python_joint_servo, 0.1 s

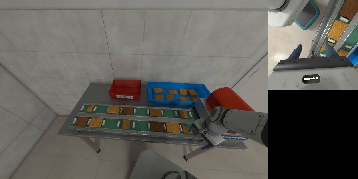R joints 5 -10 146 -1 44 35, 310 -24 155, -1 -1 -100, 64 77 -1, 82. Torso joints 490. Base. Head 29 44. Camera -5 190 686, 63 36 -69, 49 -87 0
arm.servo_j([0.086, -0.166, 2.552, -0.019, 0.761, 0.618])
arm.gripper.move(0.082)
torso.move(0.490)
base.move(0.000, 0.000, 0.000)
head.move(0.514, 0.761)

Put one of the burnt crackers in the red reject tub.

arm.servo_j([-0.113, -0.131, 2.545, 0.001, 0.737, 0.907])
